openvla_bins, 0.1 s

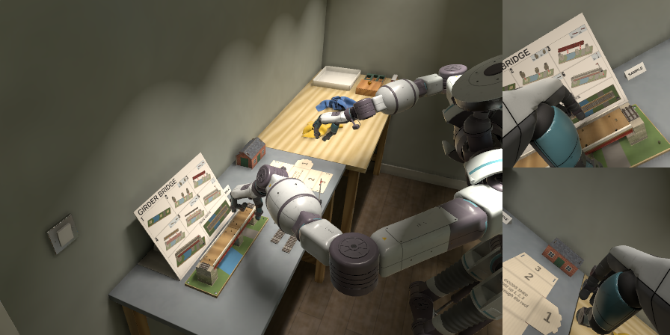R 340 -151 1885, -23 66 71, -89 -45 12, 14, tips 21 41 153, 30 75 154, 5 75 154. L -20 170 1482, 3 78 62, 91 24 -34, 52, tips 21 -9 153, 21 -109 155, 8 -55 93. Camera 1939, -2 -84 -55

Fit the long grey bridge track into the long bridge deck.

128 128 128 128 128 128 30 128 128 128 128 128 128 128 128 128 135 130 129 129 125 133 82 130 125 122 129 131 124 128 128 128
